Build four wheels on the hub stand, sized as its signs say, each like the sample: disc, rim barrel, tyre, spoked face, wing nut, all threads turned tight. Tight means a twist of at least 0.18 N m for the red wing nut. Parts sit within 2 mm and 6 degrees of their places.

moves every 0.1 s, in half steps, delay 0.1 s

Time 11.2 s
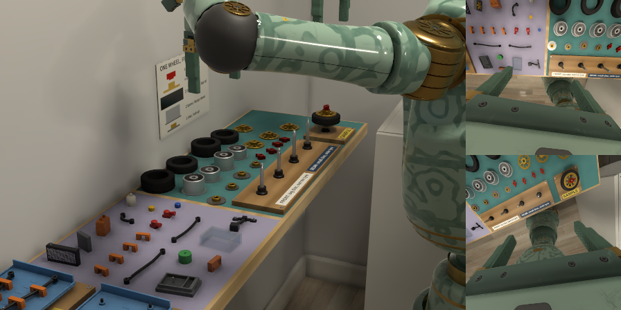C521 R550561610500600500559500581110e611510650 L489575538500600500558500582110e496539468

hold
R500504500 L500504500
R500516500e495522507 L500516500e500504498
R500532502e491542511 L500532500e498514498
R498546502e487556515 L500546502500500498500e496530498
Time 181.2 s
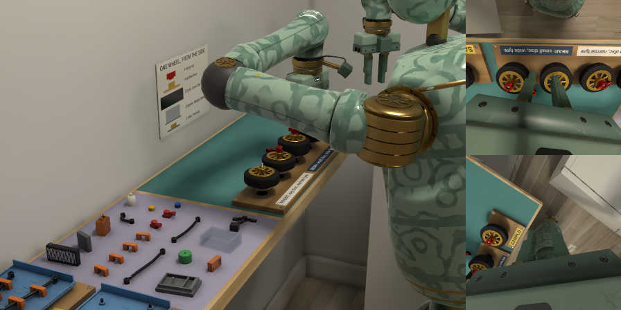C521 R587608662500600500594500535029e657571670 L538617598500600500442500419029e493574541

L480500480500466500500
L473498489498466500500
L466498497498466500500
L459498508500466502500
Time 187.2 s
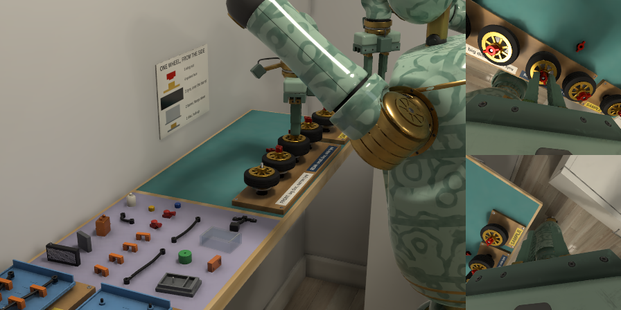C521 R587608662500600500594500535029e657571670 L530618594500600500515500599014e506536530

hold
hold
L500500500502524500500
L500500500502562500504
L500500500502586500500
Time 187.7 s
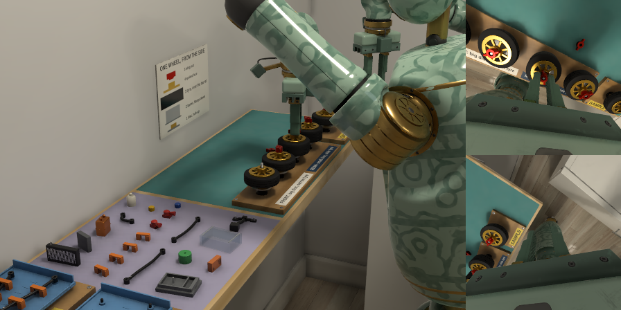C521 R587608662500600500594500535029e657571670 L530618594500600500527500596013e505536530

L500500502502594500500
L500500502502594500500
L500500504502594500500
L500500504502596500500
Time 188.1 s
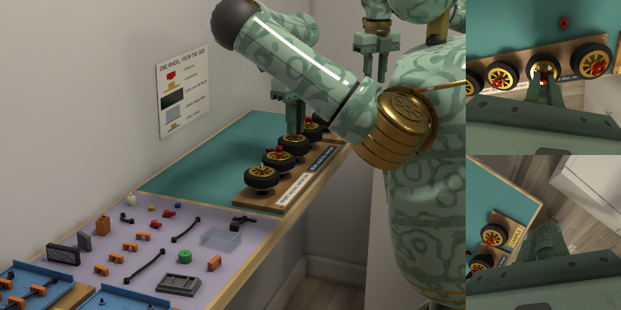C521 R587608662500600500594500535029e657571670 L530618593499600500580501560013e499544530

L500500504502596498500
L500500504502590498500
L500500504502582500500
L500498504502566500500
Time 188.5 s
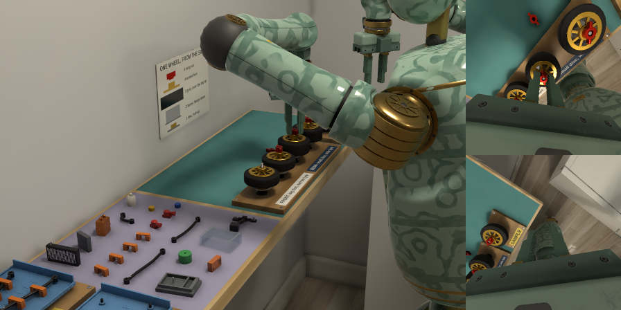C521 R587608662500600500594500535029e657571670 L530618593500600499600500500014e494553530

L502500500500484500500
hold
hold
hold
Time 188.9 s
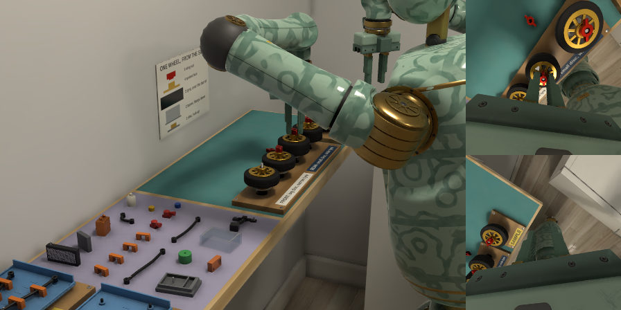C521 R587608662500600500594500535029e657571670 L530618593500600499600500500014e494553531

hold
L502498498500500500521
hold
L500488500
L500478502500498498500
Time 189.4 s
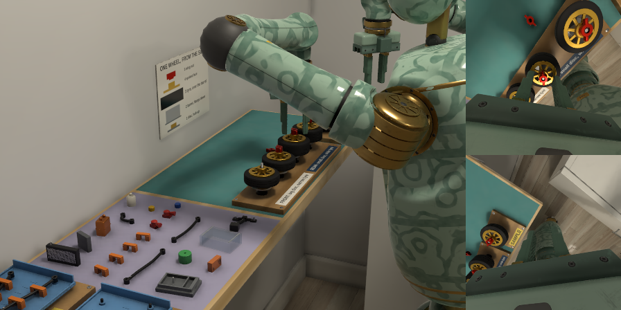C521 R587608662500600500594500535029e657571670 L530618593500600499600500500034e494553531

L495464511500488498500
L488462523500474500489
L480480540500448500500
L473508555500424500500
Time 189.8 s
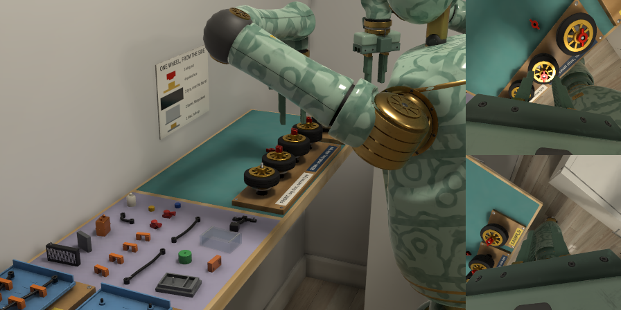C521 R587608662500600500594500535029e657571670 L529612596501600499600499509030e496549531

L470532561500408500500
L470544561500402500500
L471552555500406500500
L477552547500422502500
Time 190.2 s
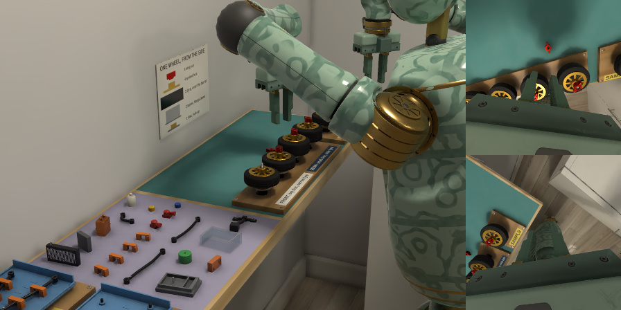C521 R587608662500600500594499535029e657571670 L522618609501600499570500571023e503549541

L485544530500448502500
L493532513502474500500
L498516502502490500500
hold
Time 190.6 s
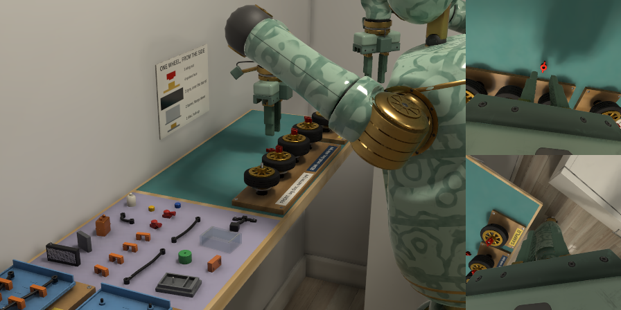C521 R587608662500600500594500535029e657571670 L519625615501600500545500590023e505551545

hold
hold
L500510498
L498522498
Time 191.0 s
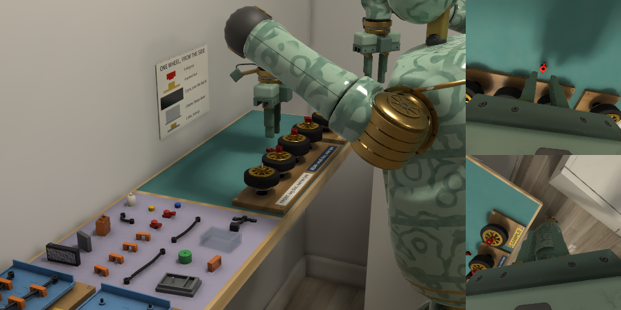C521 R587608662500600500594500535029e657571670 L519626615500600500543499590023e505551545

L498538500
L498548500
L498542500
L500528498
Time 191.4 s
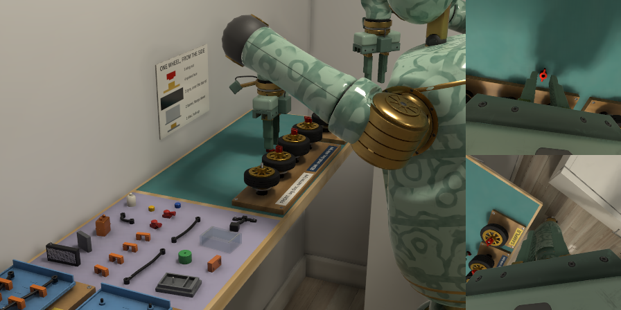C521 R587608662500600500594500535029e657571670 L518635615501600500544500590023e503555547

hold
L500502500
L500498500
L500500500500500500485
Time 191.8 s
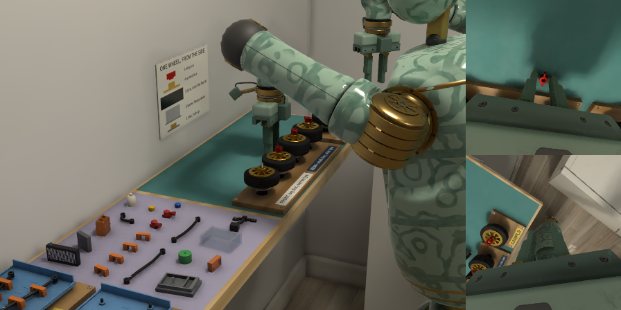C521 R587608662500600500594500535029e657571670 L518637615500600500544499590023e503558547

hold
hold
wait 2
L502500498500500502494
hold
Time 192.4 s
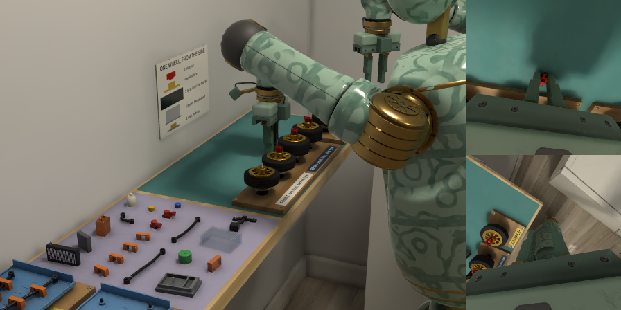C521 R587608662500600500594500535029e657571670 L518637615500600500544499590014e503558547

hold
hold
L500488498
L500474498
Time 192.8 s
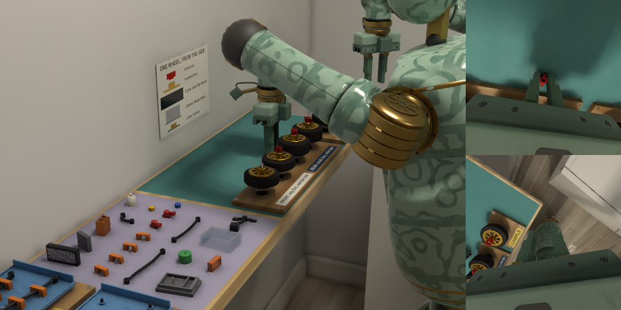C521 R587608662500600500594500535029e657571670 L518637615500600500544500590014e503557547

L499452490500502500500
L500434480500506500500
L496424460500512500500
L492430439500518500500
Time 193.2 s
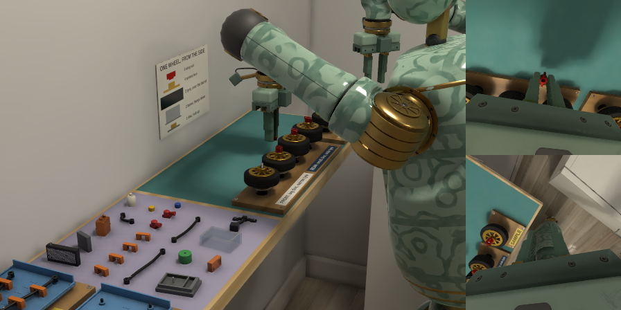C521 R587608662500600500594500535029e657571670 L518626612499600501546500589014e503552544

L490446419500524500500
L488462405498528500500
L488478399498532500500
L487488397498536498500
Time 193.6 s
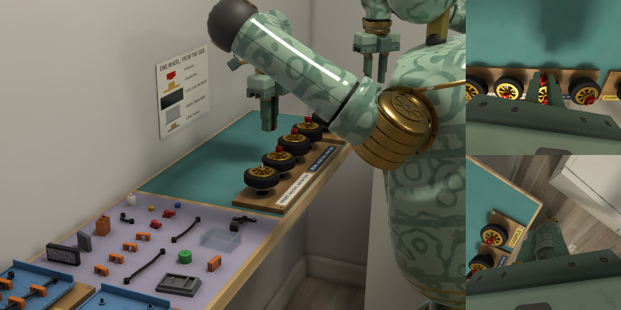C521 R587608662500600500594500535029e657571670 L515616592499600501563500577014e496544523

L487492393498538500500
L485494393498536500500
L487494393498532500500
L487494397498528500500
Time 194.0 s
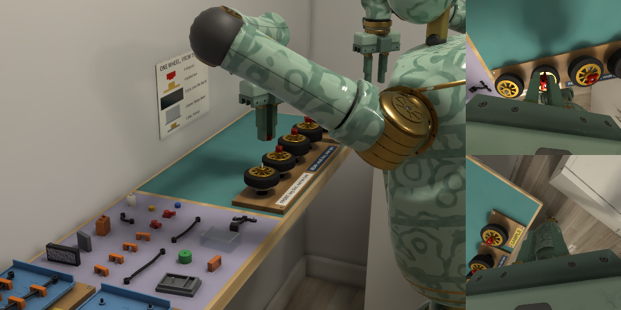C521 R587608662500600500594500535029e657571670 L513614573500600501579499561014e491546507

L488496403498524500500
L489500415498518500500
L494502438498510500500
L496504462
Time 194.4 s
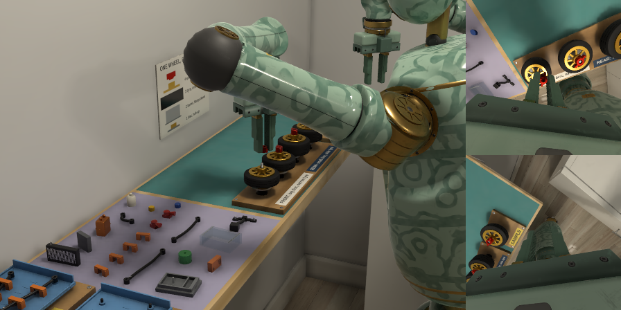C521 R587608662500600500594500535029e657571670 L511613554500600501588500548014e490550486

L498504482498502500500
hold
hold
hold
L500504498
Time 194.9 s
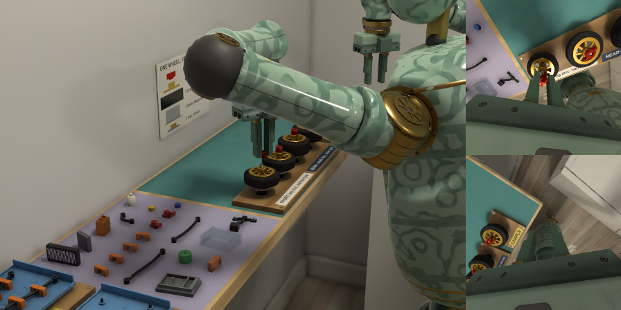C521 R587608662500600500594500535029e657571670 L511614551500600500588500547014e491552481

L498510498
L496516500
L498518500
L500516500
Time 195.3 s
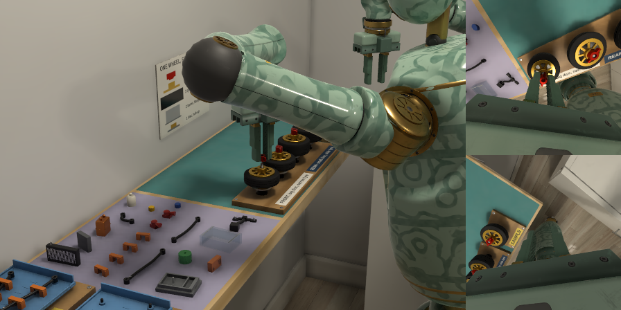C521 R587608662500600500594500535029e657571670 L510617551500600500588500547014e490553481

L500510498
L500506500
hold
hold
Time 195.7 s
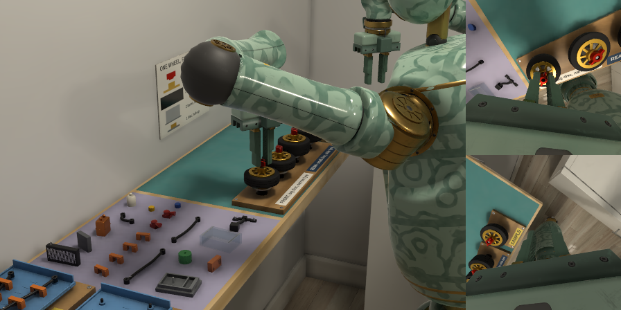C521 R587608662500600500594500535029e657571670 L510619551500600500588500547014e489554481

hold
L498500498500548500500
L498500498500598500500
L498500498500622500500
L498500498502624502500
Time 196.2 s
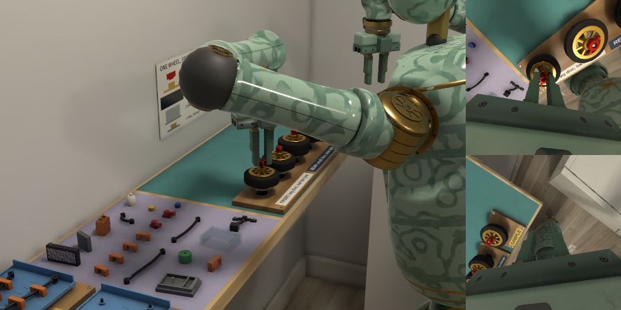C521 R587608662500600500594500535029e657571670 L510619551501600500599499516014e488557482

L498500498502624502500
L496500498500626502500
L496500498500624502500
L496500498500624502500
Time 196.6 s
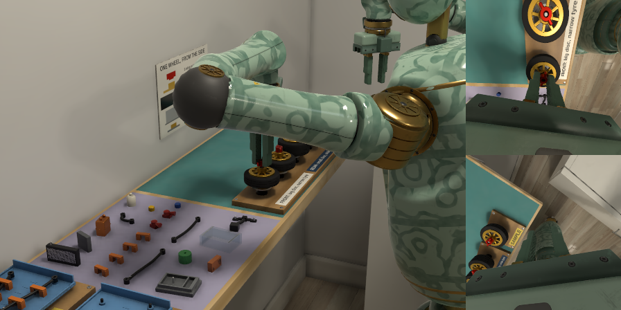C521 R587608662500600500594500535029e657571670 L510619551501600500567500425014e485566482

L496500498500626502500
L496500498500624502500
L496500498500624502500
L494500499500624502500
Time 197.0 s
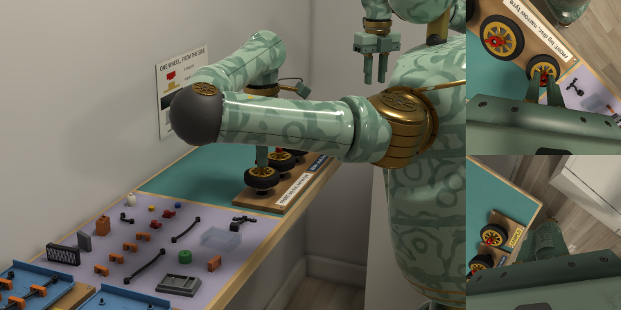C521 R587608662500600500594500535029e657571670 L511619551501600500484500401014e484573484

L494500499500624502500
L494500499500618502500
L494500499500574502500
L494500499500530502500
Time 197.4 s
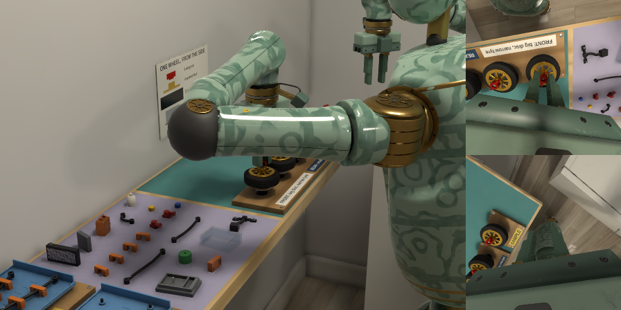C521 R587608662500600500594500535029e657571670 L511619551501600499421500439014e483578485

hold
hold
L500500498500500500500
hold
